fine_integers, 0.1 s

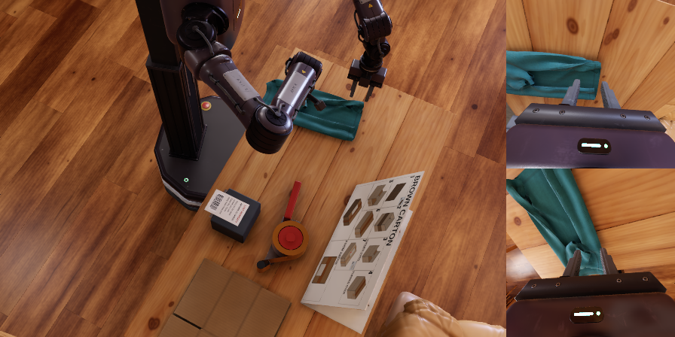R 344 -126 108, 4 14 -99, -46 -88 -15, 36. L 537 -28 89, -4 -22 -97, 99 -16 0, 40. Base. Camera 374 -1056 1624, -8 41 -91, 98 19 0
34425,-12553,10822,-29052,7155,-98,3588,53710,-2835,8880,22676,19375,-2624,3969,0,0,0

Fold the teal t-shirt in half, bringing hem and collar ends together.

35626,-13691,11681,-29344,9088,-44,3788,53692,-2847,8697,22675,19374,-2624,3969,-3,9,3
